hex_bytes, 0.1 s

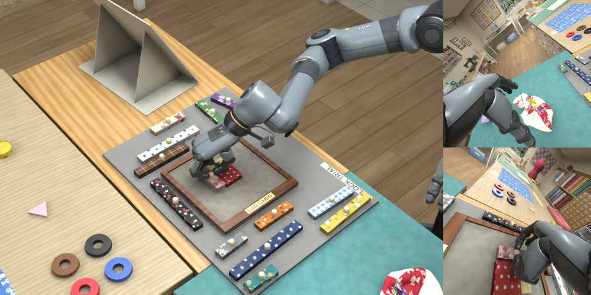R -30 1075 993, -7 100 -1, -96 -7 -27, 1, tips 17 33 107, 25 57 108, 6 45 64, -13 42 57. L 402 827 753, 0 100 0, 58 0 81, 96, tips 17 13 122, 29 -106 123, 6 -107 125, -18 -107 121. Camera 1114, 0 70 71, 100 0 0

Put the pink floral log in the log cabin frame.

7FF7FB80E800800800FFF800800800800800800800800800800800800800800800800800800000800800800800800800800800800800800800
